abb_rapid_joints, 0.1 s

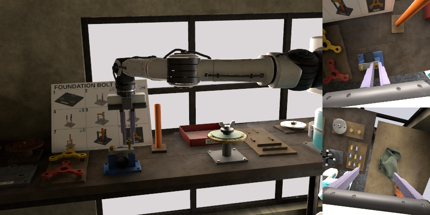R joints 6 122 5 95 124 -98 7, 347 -481 323, 0 0 -100, 0 -100 0, 128. L joints 115 84 -119 65 94 -87 155, 373 668 104, 0 0 -100, -8 -100 0, 16. Torso joints 337. Base. Camera -718 797 471, 95 -22 -22, -23 -97 -3
T_ROB_R: MoveAbsJ [6.1,122.5,5.4,95.3,123.6,-97.8,7.4], vmax, fine, tool0;
T_ROB_R: g_MoveTo 128.0;
T_ROB_L: MoveAbsJ [114.8,84.3,-118.6,65.1,93.7,-87.5,155.3], vmax, fine, tool0;
T_ROB_L: g_MoveTo 16.2;
Set_torso [337.1];
Set_base [0.0,0.0,0.0];

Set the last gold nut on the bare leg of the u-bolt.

T_ROB_R: MoveAbsJ [6.2,122.4,5.3,95.2,123.6,-97.8,7.4], vmax, fine, tool0;
T_ROB_L: MoveAbsJ [116.7,85.6,-116.8,66.5,91.7,-90.6,155.6], vmax, fine, tool0;
T_ROB_L: g_MoveTo 0.0;
Set_base [0.0,0.1,0.0];
